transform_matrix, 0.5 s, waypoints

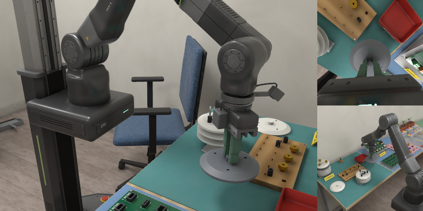R 615 -167 115, 0 0 -100, 67 -74 0, 16. Base. Camera 745 -754 480, -44 81 -39, 88 47 0
matrix: 0.742 0.670 0.003 0.615 0.670 -0.742 -0.001 -0.167 0.002 0.002 -1.000 0.115; gripper: 0.016
base: 0.000 0.000 0.000

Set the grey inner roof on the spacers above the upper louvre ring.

matrix: 0.933 0.361 0.002 0.578 0.361 -0.933 0.002 -0.080 0.003 -0.001 -1.000 0.212; gripper: 0.011
